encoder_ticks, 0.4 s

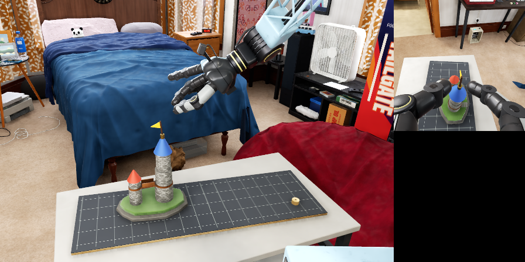R joints -17 27 4 108 -112 -55 141, 621 431 366, -9 80 -60, 98 17 7, 23, tips 0 -24 176, 30 123 159, 0 22 178, -30 125 157. Torso joints 562. Camera -224 386 706, 89 -1 -45, 0 -100 2
1859,2359,2092,3274,774,1419,3655,23,0,-24,176,30,123,159,0,22,178,-30,125,157,562

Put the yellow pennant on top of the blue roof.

1896,2309,2067,3312,744,1363,3647,24,0,-24,176,30,125,156,0,23,178,-30,124,158,562
